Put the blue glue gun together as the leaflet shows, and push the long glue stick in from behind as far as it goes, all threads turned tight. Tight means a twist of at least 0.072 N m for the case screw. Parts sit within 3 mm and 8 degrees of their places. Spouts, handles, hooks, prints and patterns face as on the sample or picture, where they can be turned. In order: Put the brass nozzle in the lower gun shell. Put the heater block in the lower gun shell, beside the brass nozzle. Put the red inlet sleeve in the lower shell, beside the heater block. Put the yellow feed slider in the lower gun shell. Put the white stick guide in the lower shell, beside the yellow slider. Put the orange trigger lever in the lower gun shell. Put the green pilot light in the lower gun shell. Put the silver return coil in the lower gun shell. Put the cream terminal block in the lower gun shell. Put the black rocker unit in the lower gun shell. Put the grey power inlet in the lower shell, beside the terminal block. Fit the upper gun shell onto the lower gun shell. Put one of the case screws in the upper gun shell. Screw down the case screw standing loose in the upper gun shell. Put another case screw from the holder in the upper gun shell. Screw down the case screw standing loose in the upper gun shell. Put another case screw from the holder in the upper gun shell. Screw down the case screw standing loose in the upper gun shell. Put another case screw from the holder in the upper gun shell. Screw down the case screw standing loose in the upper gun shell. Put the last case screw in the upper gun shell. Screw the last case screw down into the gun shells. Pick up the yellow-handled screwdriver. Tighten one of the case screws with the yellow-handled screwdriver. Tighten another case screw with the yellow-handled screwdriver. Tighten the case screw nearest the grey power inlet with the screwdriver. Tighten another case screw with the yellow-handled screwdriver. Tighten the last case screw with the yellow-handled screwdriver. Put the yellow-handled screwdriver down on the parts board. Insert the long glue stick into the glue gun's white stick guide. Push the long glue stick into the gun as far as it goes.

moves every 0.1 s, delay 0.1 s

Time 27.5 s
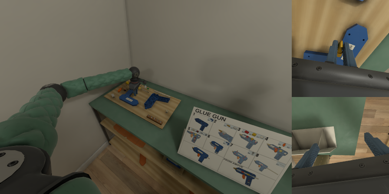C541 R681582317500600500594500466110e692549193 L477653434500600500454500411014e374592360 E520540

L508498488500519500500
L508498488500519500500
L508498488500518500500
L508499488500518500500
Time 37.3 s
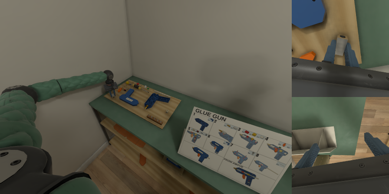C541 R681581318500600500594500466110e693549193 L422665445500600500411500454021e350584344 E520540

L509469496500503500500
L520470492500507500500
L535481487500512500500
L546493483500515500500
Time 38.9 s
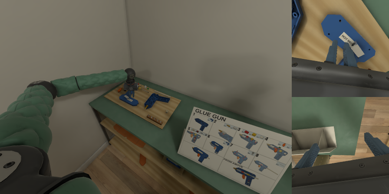C541 R681582317500600500594500466110e693549193 L469653429499600500400499507015e366585356 E520540

L500498500500500499540
L499498500500500499529
L498499499
R498498499
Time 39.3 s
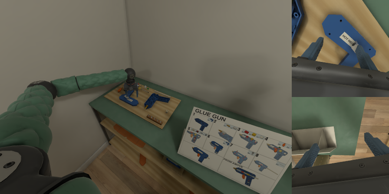C541 R681582317500600500594500466110e692549193 L469653429500600500400500508080e366585356 E520540

hold
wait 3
L497499499
L496499499
hold
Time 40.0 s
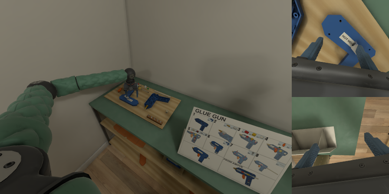C541 R681582317500600500594500466110e692549193 L469653429500600500400500508080e365585356 E520540

hold
L499497500
L499489503
L500479506
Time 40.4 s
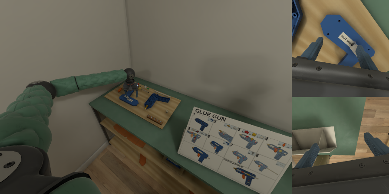C541 R681582317500600500594500466110e693549193 L469653429500600500400500508080e365585356 E520540

L500466510
L500459512
L500463511
L500474507
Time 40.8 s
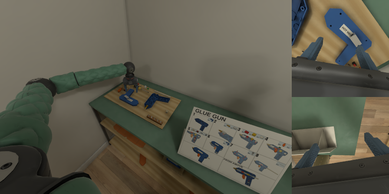C541 R681582317500600500594500466110e693549193 L469641433500600500400500507080e366581358 E520540

L499487503
hold
hold
L499499499
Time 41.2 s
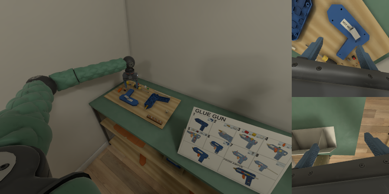C541 R681582317500600500594500466110e692549193 L469634435500600500400500508080e367579359 E520540

L499499499500499500495
L498503498500493500500
L496508497500487500495
L495512496500483500500e503505501
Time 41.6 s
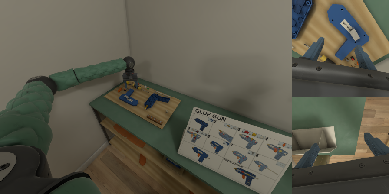C541 R681582317500600500594500466110e692549193 L469635435500600500400500501071e367580359 E520540

L495512497500482500496e503505501
L496511497500482500500e502506500
L496511496500482500495e502506500
L496512496500482500500
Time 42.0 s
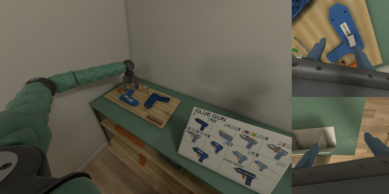C541 R681582317500600500594500466110e693549193 L467640433500600500403500474062e366581358 E520540

L495512496500482500495
L495512496500482500500
L495512496500481500496
L496512497500482499500
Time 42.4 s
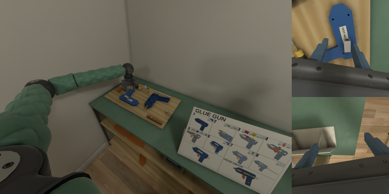C541 R681582317500600500594500466110e693549193 L466646432500600500414500449053e365583356 E520540

L495512497501482499495
L495511496501482500500
L495511496500482500496
L496511497500483500500
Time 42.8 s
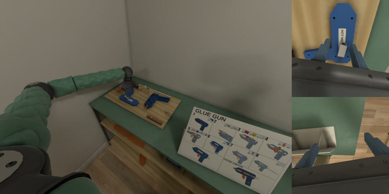C541 R681582317500600500594500466110e693549193 L464651431500600500431500428044e363586354 E520540

L496509497500485500500
L498505498500491500500
hold
L499499499
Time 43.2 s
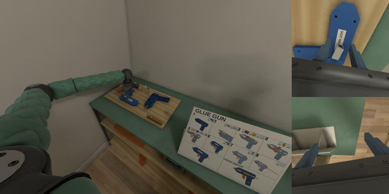C541 R681582317500600500594500466110e693549193 L464655430500600500445500417044e363588353 E520540

hold
L497499500500501500496
L491499504500504500500
L485499508500508500490
L479499511500511500500
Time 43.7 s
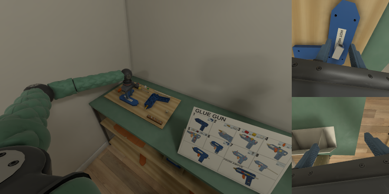C541 R681582317500600500594500466110e693549193 L462655431500600500443500418040e362588353 E520540

L478501512500512500500e499497500
L485508508500508500500e502499502
L493514503
L498514500
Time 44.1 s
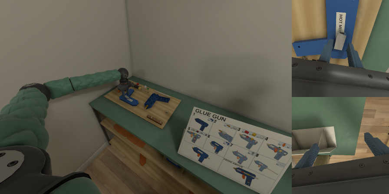C541 R681582317500600500594500466110e693549193 L455657435500600500431500427034e360586352 E520540

L499509499
L500504499
hold
hold
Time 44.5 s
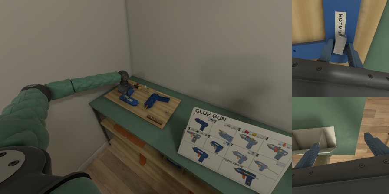C541 R681582317500600500594500466110e693549193 L454661435500600500431500428034e361587352 E520540

hold
L499499499500500499481
hold
hold
hold
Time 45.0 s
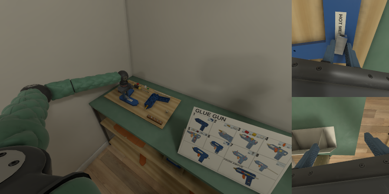C541 R681582317500600500594500466110e693549193 L454661435500600500431500428021e360588352 E520540

hold
hold
hold
L499498500500500500490
hold
L499499499
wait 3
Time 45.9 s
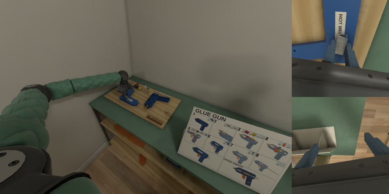C541 R681582317500600500594500466110e693549193 L454661435500600500431500428021e360588352 E520540

L499488499
L500479499500499500500
L504479498500495500500
L508485496500491500500
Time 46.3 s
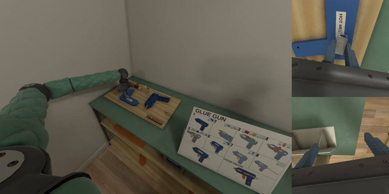C541 R681582317500600500594500466110e693549193 L455656435500600500432500427021e360586352 E520540

L513490494500487500500
L515495493500483500500
L516498493500482500500
L516499493500482500500
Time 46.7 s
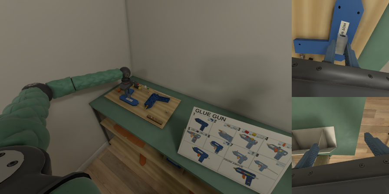C541 R681582318500600500594500466110e693549193 L460653433500600500449500414021e362586353 E520540

L516499492500482500500
L516499492500482500500
L516499493500482500500e513504508
L516499493500482500500
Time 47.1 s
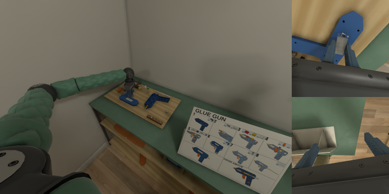C541 R681582317500600500594500466110e693549193 L468653430500600500474500403021e365589355 E520540

L516499493500482500500
L516500492500482500500
L516499492500482499500
L516499493500483499500
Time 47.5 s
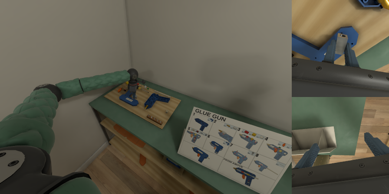C541 R681582317500600500594500466110e692549193 L475654427499600500501500400021e369591357 E520540

L516499493500482500500
L516498493500482500500
L516498493500482500500
L515499493500482500500
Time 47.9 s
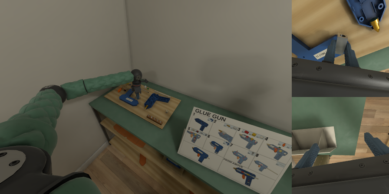C541 R681582317500600500594500466110e692549193 L482653424500600500527500404021e373594359 E520540

L515500492500483500500
L516499492500482499500e516507507
L516499493500482499500e515505507
L516498493500482500500
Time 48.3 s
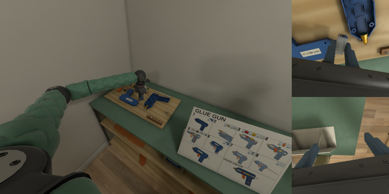C541 R681582317500600500594500466110e692549193 L489654422500600500552500415021e377596361 E520540

L516499492500482500500
L516499492500482500500
L516499493500482500500
L516499493500482500500
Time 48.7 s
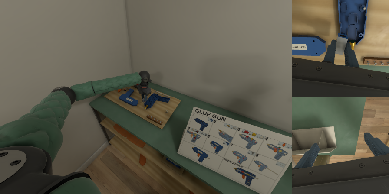C541 R681582317500600500594500466110e692549193 L497654419500600500573500432021e382599363 E520540

L514500493500482500500
L513502493500484500500
L508508496500490499500
L503513498
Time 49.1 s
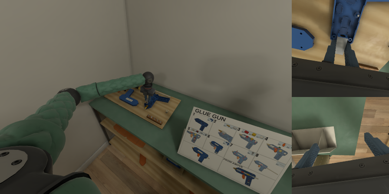C541 R681582317500600500594500466110e692549193 L503655416500600500587500451021e388602364 E520540

L500512499
L499507499
L499503500
hold
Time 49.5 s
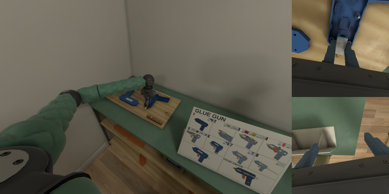C541 R681582317500600500594500466110e692549193 L504659416500600500588500453021e388605363 E520540

hold
hold
hold
L499503500
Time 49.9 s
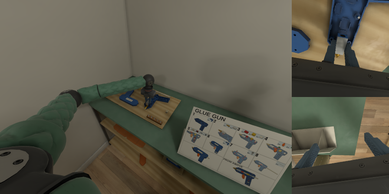C541 R681582318500600500594500466110e692549193 L504659416500600499588500453021e389605364 E520540

L500505500501500500500
L499499499500500500500
L498498499
hold
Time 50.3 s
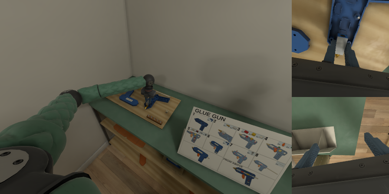C540 R681582318500600500594500466110e692549193 L504659416500600499588500453021e389605364 E520540

hold
hold
hold
L499499499501500500500
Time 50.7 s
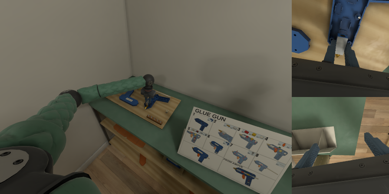C541 R681582317500600500594500466110e692549193 L504659416500600499588500453021e389605363 E520540

L501499499
L503499500
L504500501
L502502501
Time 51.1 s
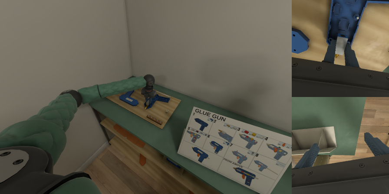C541 R681582317500600500594500466110e692549193 L505659416500600500588500453021e389605364 E520540

L500503500
L499504499
L499504499
L499505499
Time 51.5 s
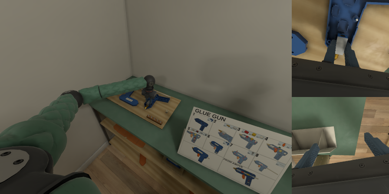C541 R681582317500600500594500466110e692549193 L505661416500600500588500453021e390606364 E520540

L499505499
L498505499
L498504499
L499499499
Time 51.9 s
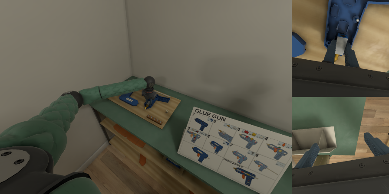C541 R681582317500600500594500466110e692549193 L505663416500600500588500453021e390607364 E520540

hold
L499499500
hold
hold
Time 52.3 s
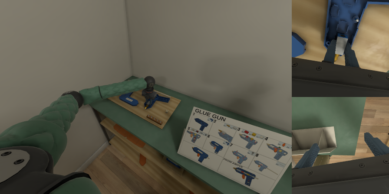C541 R681582318500600500594500466110e692549193 L506663416500600500588500453021e390607363 E520540

hold
L497498499
L495498499
L495499499
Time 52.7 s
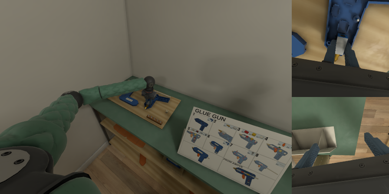C541 R681582317500600500594500466110e692549193 L505663416500600500588500453021e390607363 E520540

L497502499
L499504500
L499499499
hold
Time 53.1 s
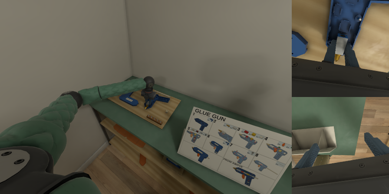C540 R681582318500600500594500466110e692549193 L504663417500600501588500453021e389607363 E520540

L499499500
hold
hold
hold
hold
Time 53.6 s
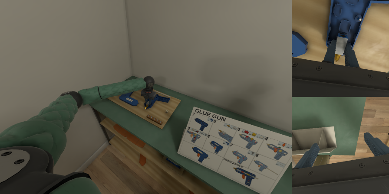C541 R681582317500600500594500466110e692549193 L504663416500600500588500453021e389607363 E520540

L500499499
L500500500
L500502500
L499504499
L499502499
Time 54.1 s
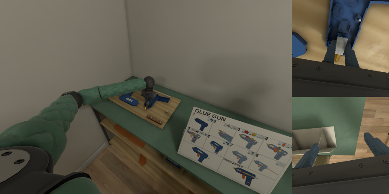C541 R681582317500600500594500466110e692549193 L505664416500600500588500453021e390607363 E520540

L499498499
hold
hold
L499499500
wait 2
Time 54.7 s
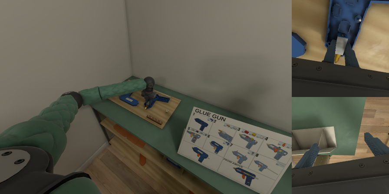C541 R681582317500600500594500466110e692549193 L505664416500600500588500453021e390607363 E520540

L498499499500500500510
L498499499500500500507
hold
hold
hold
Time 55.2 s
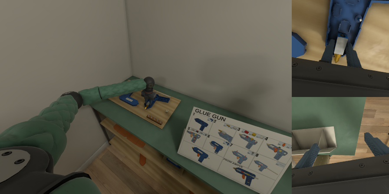C541 R681582317500600500594500466110e692549193 L504664416500600500588500453028e390607363 E520540

hold
L499488500
L499478501
L496472510500503500500
L492475520500507500503
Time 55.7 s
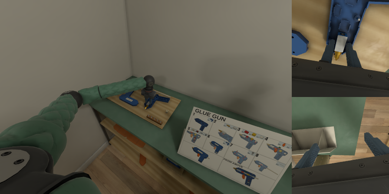C541 R681582317500600500594500466110e692549193 L504660417500600500588500453028e389606363 E520540

L487483533500510500500
L484494543500513500504
L483500547500515499500
L482501548500515499500
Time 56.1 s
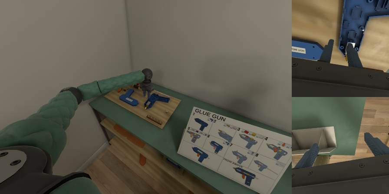C541 R681582318500600500594500466110e692549193 L500653430499600500580500441032e391601366 E520540

L481501548501515500500e516491510
L482500547501514500504
L483500546501514500500
L482500547501515500500
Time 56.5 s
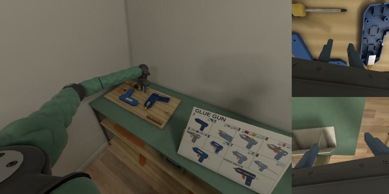C541 R681582317500600500594500466110e692549193 L493654450500600499566499425036e395597369 E520540

L482501547501515500500
L482501548501515500503
L482501548501515500500
L482501547501514500500
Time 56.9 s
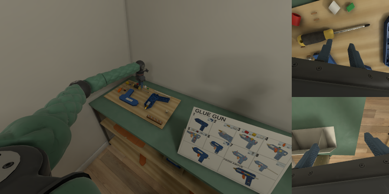C541 R681582317500600500594500466110e692549192 L485655471500600499547499412039e404594373 E520540

L482500547501514500500
L484500543501514500500
L487499533501511501500
L490499523501507501503
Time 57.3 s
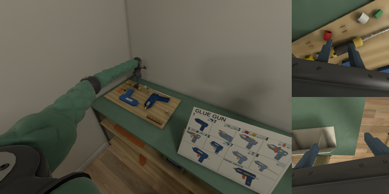C541 R681582317500600500594500466110e692549192 L478656491501600499528499404039e419590378 E520540

L495499511501503500500
L497499502501501500500
hold
hold
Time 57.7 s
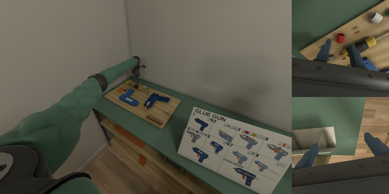C541 R681582317500600500594500466110e692549192 L476656497500600499521499402042e427588380 E520540

hold
L500499499
hold
hold
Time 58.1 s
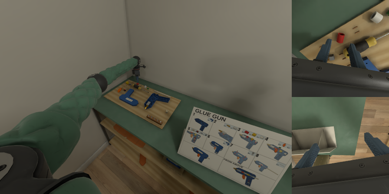C541 R681582317500600500594500466110e692549192 L476656497500600500521500402042e427588380 E520540

hold
L498506498500500500487
L499515498500499500500
L499520498
